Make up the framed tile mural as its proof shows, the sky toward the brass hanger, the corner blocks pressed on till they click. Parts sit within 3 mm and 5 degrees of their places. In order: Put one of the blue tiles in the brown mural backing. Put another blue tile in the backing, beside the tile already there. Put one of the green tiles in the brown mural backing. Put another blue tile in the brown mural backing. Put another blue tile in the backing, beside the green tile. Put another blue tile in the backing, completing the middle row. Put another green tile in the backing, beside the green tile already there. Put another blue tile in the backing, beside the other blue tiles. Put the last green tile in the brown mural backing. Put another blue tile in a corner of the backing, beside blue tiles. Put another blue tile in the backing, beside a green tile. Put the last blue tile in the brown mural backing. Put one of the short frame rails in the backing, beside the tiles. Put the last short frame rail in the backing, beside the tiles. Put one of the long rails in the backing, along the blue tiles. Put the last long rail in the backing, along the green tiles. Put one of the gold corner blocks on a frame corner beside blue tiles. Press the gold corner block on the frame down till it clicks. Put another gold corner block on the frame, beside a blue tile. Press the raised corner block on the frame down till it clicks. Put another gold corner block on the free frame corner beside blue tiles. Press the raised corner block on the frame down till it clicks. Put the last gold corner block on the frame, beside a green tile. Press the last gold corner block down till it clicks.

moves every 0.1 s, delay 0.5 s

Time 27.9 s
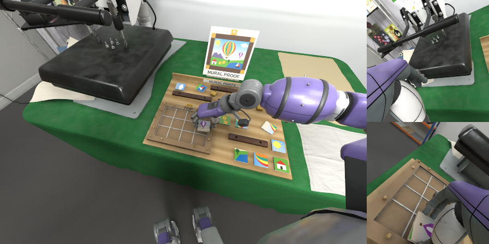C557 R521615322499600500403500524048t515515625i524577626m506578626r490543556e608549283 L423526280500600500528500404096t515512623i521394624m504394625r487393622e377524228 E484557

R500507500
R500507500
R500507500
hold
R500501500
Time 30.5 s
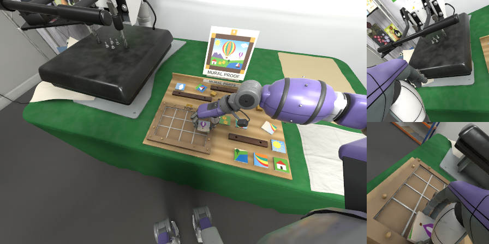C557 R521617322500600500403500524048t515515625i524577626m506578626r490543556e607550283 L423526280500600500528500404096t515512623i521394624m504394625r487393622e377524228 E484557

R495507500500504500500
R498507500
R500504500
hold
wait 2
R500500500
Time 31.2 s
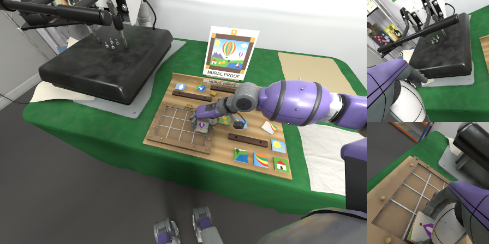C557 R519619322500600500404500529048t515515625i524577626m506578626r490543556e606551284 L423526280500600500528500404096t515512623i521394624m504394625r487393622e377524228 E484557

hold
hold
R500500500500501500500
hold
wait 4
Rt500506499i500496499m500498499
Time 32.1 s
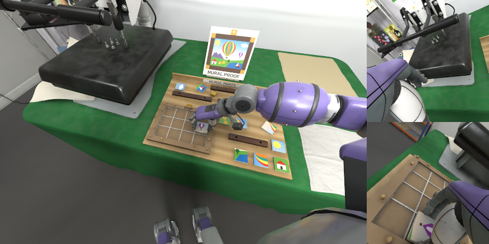C557 R519620322500600500405500530048t515515625i524577626m506578626r490543556e606551284 L423526280500600500528500404096t515512623i521394624m504394625r487393622e377524228 E484557

R500499500t501500500i500499500m500499500
Rt500499500i500501500m500501500
R500498500t500499500i500502500m500502500
R500497500t500498500i500503500m500503500
R500495500t500495500i500507500m500506500r500499503
R504493500500501500500t500495500i500507500r500497506
R510493500500502500500r500497507
R525493501500505500500r500499506
R541494501500507500500r500500504
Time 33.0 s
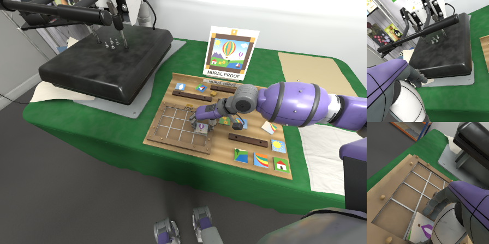C557 R519619322500600500405500530051t515513625i524578626m506580625r490543556e606551284 L423526280500600500528500404096t515512623i521394624m504394625r487393622e377524228 E484557

R556496502500510500500
R565498503500511500500r500500502
R570500503500512500500
R571500503500512500500
R569500502500512500500
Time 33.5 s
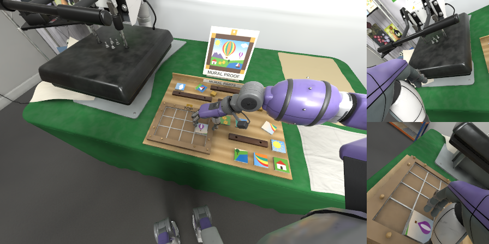C557 R526616322500600500406500535062t515508625i524586626m506585625r490540564e612544279 L423526280500600500528500404096t515512623i521394624m504394625r487393622e377524228 E484557

R570501503499513499500
R568501503499512499500
R565502503500511500500
R555503502500510500500
R543504502500508500500
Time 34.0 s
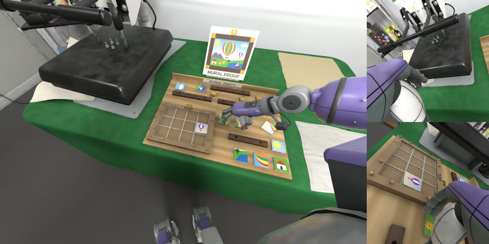C557 R560615324499600501415499553062t515508625i524586626m506585625r490541566e621524264 L423526280500600500528500404096t515512623i521394624m504394625r487393622e377524228 E484557

R524505501500504500500
R511506500
R503506499
R500504500
hold
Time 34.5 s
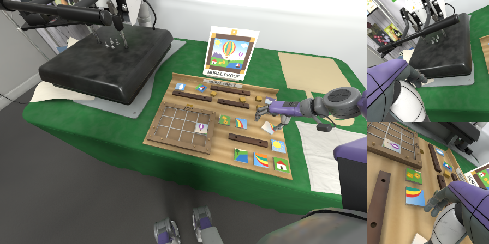C557 R593616325500600500428500569062t515508625i524586626m506585625r490541566e623518257 L423526280500600500528500404096t515512623i521394624m504394625r487393622e377524228 E484557

hold
hold
R499500500500501500500
hold
R500503500
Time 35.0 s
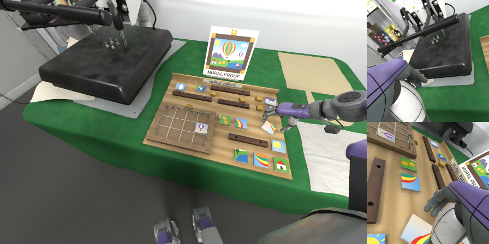C557 R598618325500600500429500571062t515508625i524586626m506585625r490541566e623520257 L423526280500600500528500404096t515512623i521394624m504394625r487393622e377524228 E484557

R500507501
R499511501
R499512501
R500511500
R500508500
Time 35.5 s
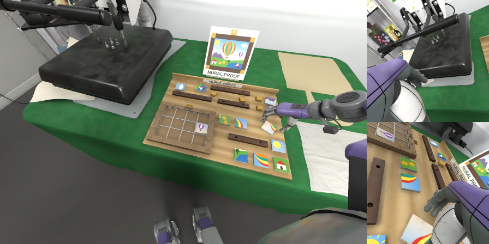C557 R598619325500600500430500571062t515508625i524586626m506585625r490541566e623520258 L423526280500600500528500404096t515512623i521394624m504394625r487393622e377524228 E484557

R500506500
R500505500
hold
Rm500501500
Ri499500499
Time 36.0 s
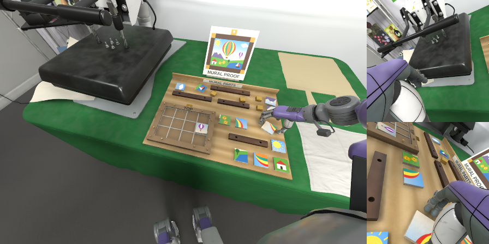C557 R597624326500600500430500571062t515508625i524586626m506585625r490541566e622523260 L423526280500600500528500404096t515512623i521394624m504394625r487393622e377524228 E484557

hold
hold
Rt500504499i500495500m500495500
Rt500510500i500494501
hold
R500503499t500505500i500495500
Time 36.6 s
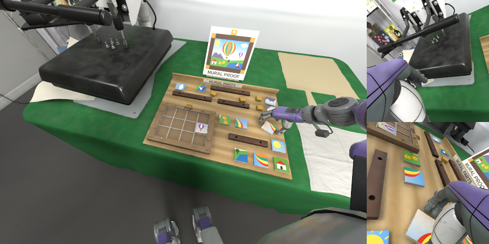C557 R598625326500600500430500571062t515508625i523586625m506585625r490541566e622523260 L423526280500600500528500404096t515512623i521394624m504394625r487393622e377524228 E484557

Rt500504500i500495500m500495500
Rt500504500m500495500
Ri500495500
hold
Rt500501500m499500500
Ri500495500
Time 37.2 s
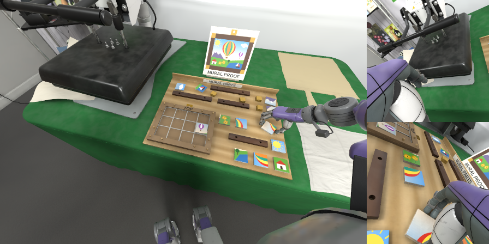C557 R598625326500600500430500571054t515512625i523582626m506581625r490541566e622523260 L423526280500600500528500404096t515512623i521394624m504394625r487393622e377524228 E484557

Ri500499500
Rt500506500i500498500m500498500r500500499
Rt500510499i500496499m501496499r500500497
Rt501513499i500494499m501494499
R500501500r500500497
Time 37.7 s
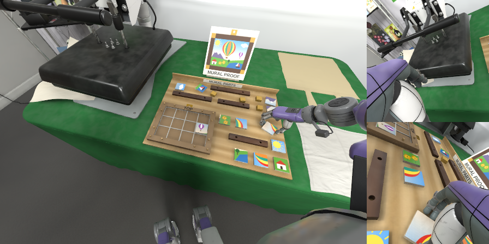C557 R597625326500600500430500571053t515511625i524580626m506577625r490541566e622523260 L423526280500600500528500404096t515512623i521394624m504394625r487393622e377524228 E484557

R499495500t501513499i500496500m500493499r500500497
R499489500t500513499
R499483500500499500500m499492498r500500497
R494482500500496500500r500501497
R485483500500490500500
R470487500500480500500r500501497
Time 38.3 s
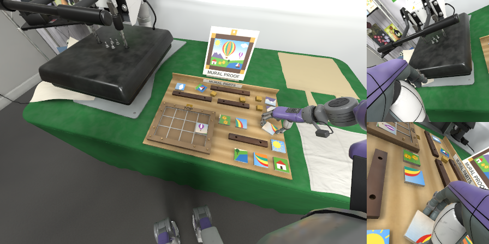C557 R598625325500600500430500571048t515513624i524577625m507576625r490541563e622523260 L423526280500600500528500404096t515512623i521394624m504394625r487393622e377524228 E484557

R455492500500470500500
R441497500500461500500
R432499501500455500500r500501499
R428500501500452500500
R428500501500452500500e474540547
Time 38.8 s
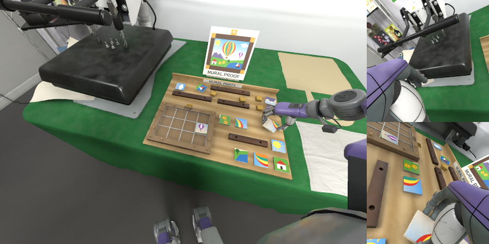C557 R593616325500600500423500564048t515514625i524577625m506576625r490542558e623520259 L423526280500600500528500404096t515512623i521394624m504394625r487393622e377524228 E484557

R427499501499452500500e464536553
R428499501500453500500e454533556
R427500500500452500500e443530556
R428500499499452500500e432526554
R432499500500455500500e427518548
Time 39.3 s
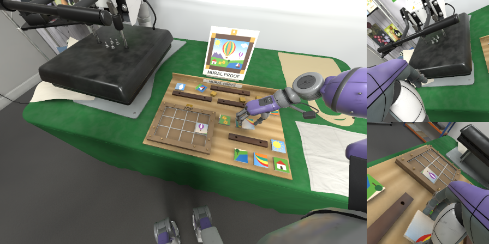C557 R561615325500600501400500494048t515514625i524577625m506576625r490543556e615536276 L423526280500600500528500404096t515512623i521394624m504394625r487393622e377524228 E484557

R439501499500460499500
R452502499500469500500
R470504499500480500500
R484506500500489500500
R495507500
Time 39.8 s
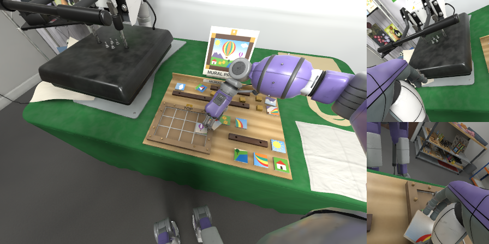C557 R524615326499600500439499421048t515514625i524577625m506576625r490543556e585550303 L423526280500600500528500404096t515512623i521394624m504394625r487393622e377524228 E484557

R499507500
R500506500
R500504500
hold
R500500500
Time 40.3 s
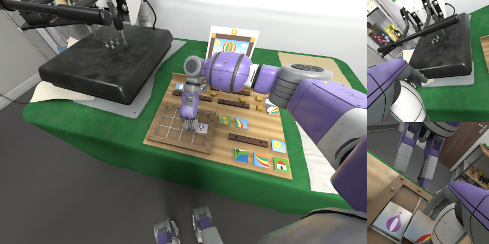C557 R506617326500600500476500403048t515514625i524577625m506576625r490543556e566553311 L423526280500600500528500404096t515512623i521394624m504394625r487393622e377524228 E484557

hold
hold
hold
R499502501500498500500
R499503501500496500500
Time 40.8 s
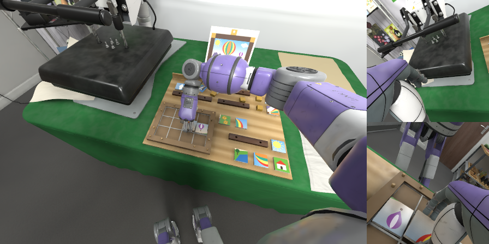C557 R506619326500600500476500403048t515514625i524577625m506576625r490543556e565554310 L423526280500600500528500404096t515512623i521394624m504394625r487393622e377524228 E484557

R499505500
R500505500
R500504500
hold
hold
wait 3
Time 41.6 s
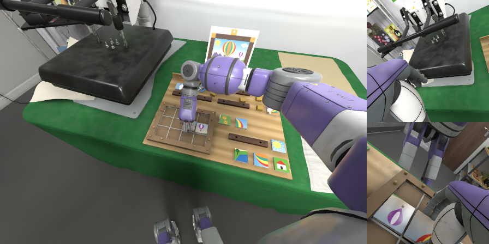C557 R506621326500600500479500402048t515514625i524577625m506576625r490543556e564555310 L423526280500600500528500404096t515512623i521394624m504394625r487393622e377524228 E484557

hold
Rt500506499i500498500m500496499
R500499500t500501500i500499500m500499500
Rt500499500i500501500m500501500
R500498500t500499500i500502500m500502500
R500494500t500498500i500503500m500503500
R501490500t500497500i500504500m500505500r500500501
R508488499t500495500i500506500m500507500r500498505
R517489497500501500500t500497500i500505500r500497506
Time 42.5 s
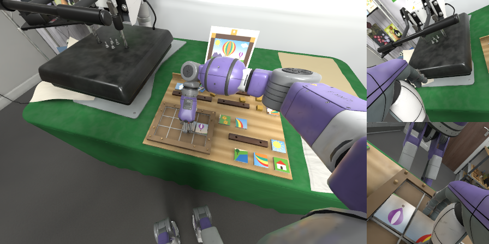C557 R505621326500600500479500402049t515513625i524577625m506577625r490543556e564555310 L423526280500600500528500404096t515512623i521394624m504394625r487393622e377524228 E484557

R527492495500502500500r500498507e528491494
R532497494500502500500r500500505
R527501495500502500500
R517505496r500500502
R507506499
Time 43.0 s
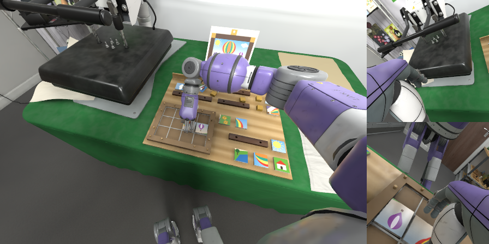C557 R509616325500600500479500402061t515508625i524584625m506584625r490541560e568553310 L423526280500600500528500404096t515512623i521394624m504394625r487393622e377524228 E484557

R502506500
R500507500
R500507500
R500506500
R500504500
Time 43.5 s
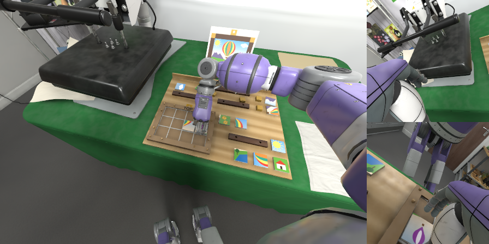C557 R520617323500600500476500403062t515508625i524585625m506585625r490540566e578552307 L423527280500600500528500404096t515512623i521394624m504394625r487393622e377524228 E484557

R500502501
R500500503
R501500505
R501500505
R501500504
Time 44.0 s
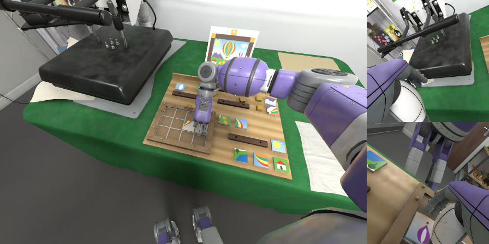C557 R520620323500600500476500403062t515508625i524585625m506585625r490540566e577553306 L423527280500600500528500404096t515512623i521394624m504394625r487393622e377524228 E484557

R501499504
R501497502
R500493501
R500488500
R500485500
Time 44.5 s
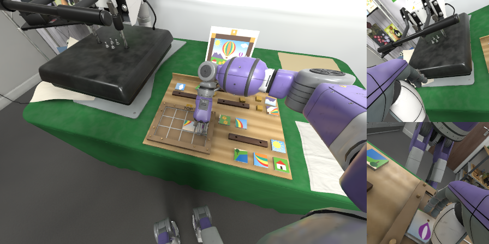C557 R520620325500600500476500403062t515508625i524585625m506585625r490540566e576553307 L423527280500600500528500404096t515512623i521394624m504394625r487393622e377524228 E484557

R500489500
hold
hold
hold
R509500503
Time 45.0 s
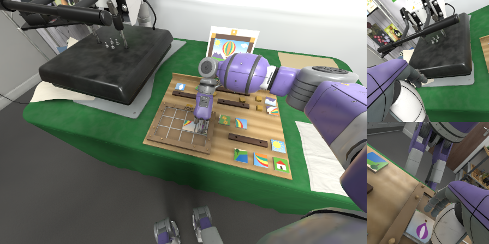C557 R520616326500600500476500403062t515508625i524585625m506585625r490540566e577551307 L423527280500600500528500404096t515512623i521394624m504394625r487393622e377524228 E484557

R520500507
R535500512e516492495
R545501516e519491494
R551501519e518492493
R548503517e514495493
R536506513
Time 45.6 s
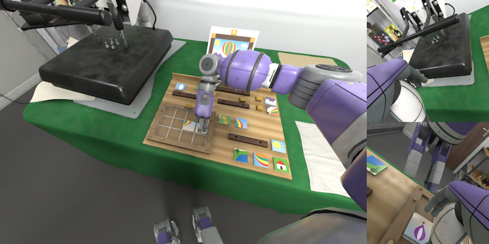C557 R523615327500600500476500403062t515508625i524585625m506585625r490540566e580550307 L423527280500600500528500404096t515512623i521394624m504394625r487393622e377524228 E484557

R520510507
R508510503
R502508501
R499505500
hold
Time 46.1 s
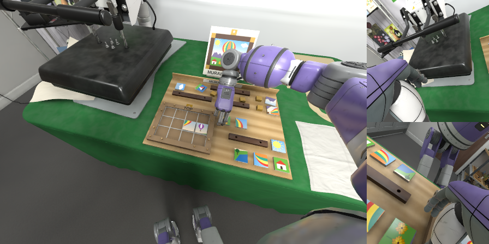C557 R545615335499600500476500403062t515508625i524585625m506585625r490540566e587547303 L423526280500600500528500404096t515512623i521394624m504394625r487393622e377524228 E484557

hold
hold
hold
R500505500
R500511500
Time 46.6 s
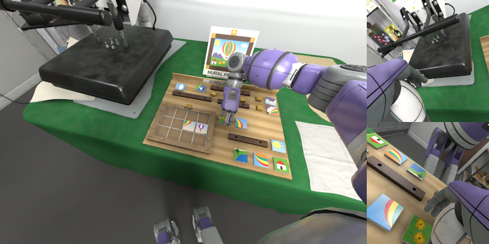C557 R548619336500600500476500403062t515508625i524585625m506585625r490540566e586549303 L423527280500600500528500404096t515512623i521394624m504394625r487393622e377524228 E484557

R500513499
R500512500
R500508500
R500505500
R500503500
hold
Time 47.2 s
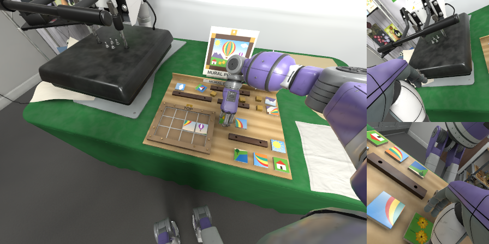C557 R548623336500600500476500403062t515508625i524585625m506585625r490540566e585550303 L423527280500600500528500404096t515512623i521394624m504394625r487393622e377524228 E484557

hold
Rt500505500i500495500m500495500
Rt500510500
hold
Rt500504500i500495500m500495500
Rt500504499i500495500m500495500
hold
Rt500504500i500495500m500495500
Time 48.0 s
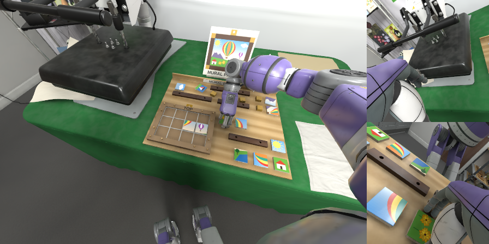C557 R548625336500600500476500403061t515508625i524584625m506585625r490540566e585551304 L423527280500600500528500404096t515512623i521394624m504394625r487393622e377524228 E484557

Rt500504500i500495500
Rt500501500i499499500m500499500
Rt500506500i499498500m500497500r500500499
Rt500510499i499496499m500495499r500500497
Rt500511499i499495500m500494499
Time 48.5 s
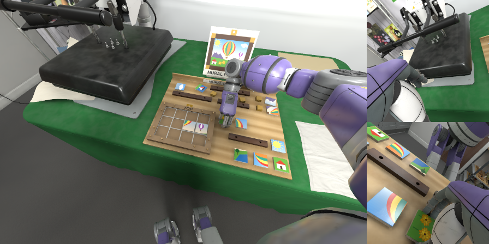C557 R548625336500600499476499403050t515514624i524580626m506580625r490540566e585551304 L423527280500600500528500404096t515512623i521394624m504394625r487393622e377524228 E484557

R501500500t501511499i499493500m500493499r500500497
R501495500t501511499m500493499r500500497
R500489500500501500500t501511498i500493499
R499483500t500512498i500494499r500500497
R492481498500506500500
R481483494500514500500r500501497
R466488489500525500500e510496495
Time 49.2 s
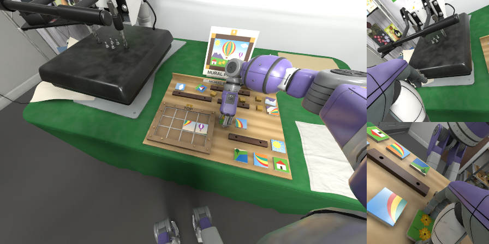C557 R549624336500600500476500403048t515516624i523579626m506578625r490540562e585551303 L423527280500600500528500404096t515512623i521394624m504394625r487393622e377524228 E484557

R453493484500536500500e512498493
R442496481500543501500r500501498
R439498480500546501500
R441499481500545501500
R444500481500543501500
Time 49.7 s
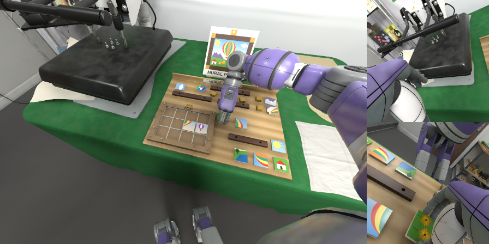C557 R541616334500600500458500409047t515516624i524578625m506578625r490541558e589548302 L423526280500600500528500404096t515512623i521394624m504394625r487393622e377524228 E484557

R445501481500541501500e497502501
R447501482501538502500e491507504
R450501484501535502500e485522501
R460503486500529502500e483533496
R472503492501521501500e485528495
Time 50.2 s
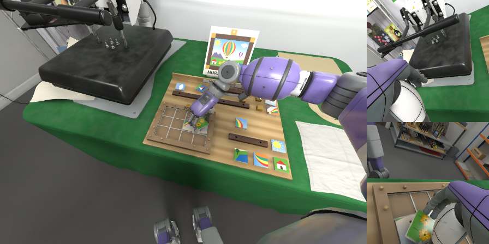C557 R512615324502600500406502465047t515516624i524578625m506578625r490542556e593550298 L423526280500600500528500404096t515512623i521394624m504394625r487393622e377524228 E484557

R484506496501513501500
R493506498
R500507500
R501506500
hold
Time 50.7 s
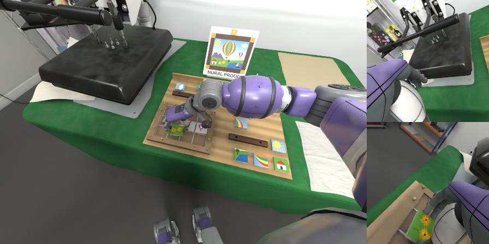C557 R490616317500600500402501520047t515516624i524578625m506578625r490542556e586560298 L423526280500600500528500404096t515512623i521394624m504394625r487393622e377524228 E484557

hold
hold
R501502499
R502503498
R502505498
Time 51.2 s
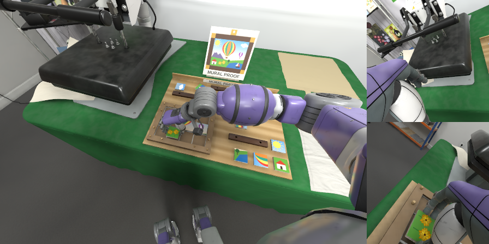C557 R488619316500600500403500524047t515516624i524578625m506578625r490542556e585563297 L423526280500600500528500404096t515512623i521394624m504394625r487393622e377524228 E484557

R500505499
R500504500
hold
Rt502512498r500501500
R500500500
Rt501509499i500496499m500496499
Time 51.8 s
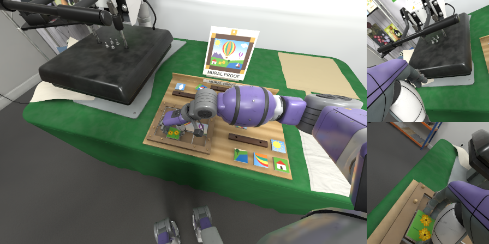C557 R489621316500600500403500524047t515516624i524578625m506578625r490542556e585563297 L423526280500600500528500404096t515512623i521394624m504394625r487393622e377524228 E484557

Rt500503500i500499500m500499500
R500499500t499499500i500501500m500501500r500499500
Rt499499500i500501500m500501500
R500498500t499498500i500502500m500502500
R500496500t500497500i500503500m500503500r500499501
